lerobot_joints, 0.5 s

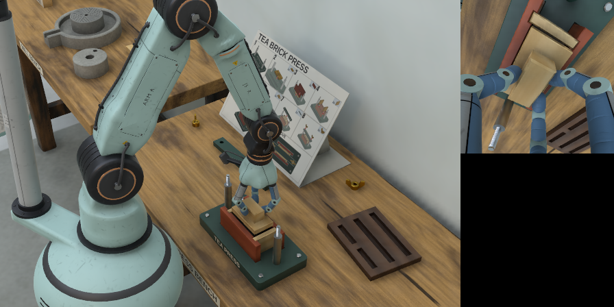R joints 35 21 134 5 25 -15, 265 -192 927, -6 2 -100, 91 -40 -6, 31, tips 0 -29 147, 17 12 145, -17 12 145. Torso joints 314. Base. Camera -746 -792 2060, 64 43 -63, 55 -84 -1
{"j1.pos": 34.6, "j2.pos": 20.6, "j3.pos": 134.3, "j4.pos": 5.0, "j5.pos": 24.6, "j6.pos": -15.3, "grip.pos": 22, "thumb_x.pos": 0.0, "thumb_y.pos": -28.9, "thumb_z.pos": 146.7, "index_x.pos": 16.7, "index_y.pos": 12.0, "index_z.pos": 144.9, "middle_x.pos": -16.8, "middle_y.pos": 12.3, "middle_z.pos": 144.7, "t1.pos": 313.8, "forward.pos": 0.0, "left.pos": 0.0, "turn_left.pos": 0.0}

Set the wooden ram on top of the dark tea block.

{"j1.pos": 34.5, "j2.pos": 22.6, "j3.pos": 134.4, "j4.pos": 5.4, "j5.pos": 22.6, "j6.pos": -15.7, "grip.pos": 9, "thumb_x.pos": 0.0, "thumb_y.pos": -15.3, "thumb_z.pos": 141.9, "index_x.pos": 10.4, "index_y.pos": 5.5, "index_z.pos": 141.1, "middle_x.pos": -10.2, "middle_y.pos": 4.6, "middle_z.pos": 140.8, "t1.pos": 313.7, "forward.pos": -0.1, "left.pos": 0.0, "turn_left.pos": 0.0}
